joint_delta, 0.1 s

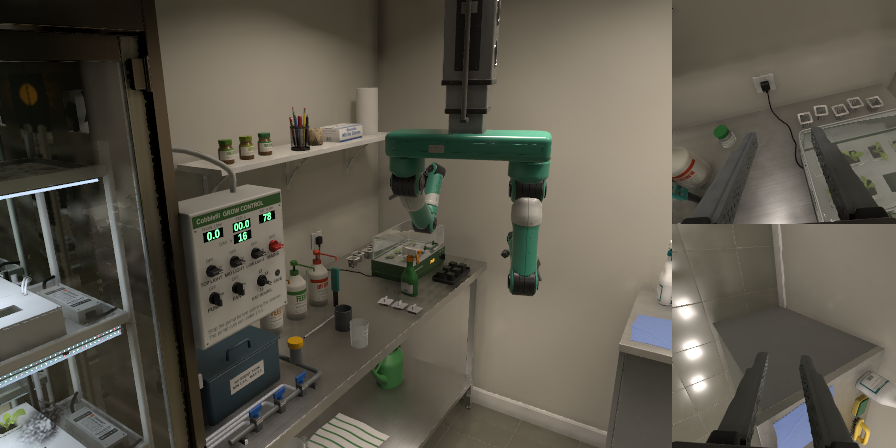R joints -8 -22 139 158 91 -60, 250 -256 1075, 44 -32 -84, 76 -36 54, 33. L joints -4 41 106 121 110 30, 444 362 1332, 27 79 -56, 93 -37 -6, 57. Torso joints 501. Base. Camera -1730 -238 1869, 89 37 -28, 37 -93 -3

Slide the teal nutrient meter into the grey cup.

R500499500501499500500 L476434507585467550500 B500500500
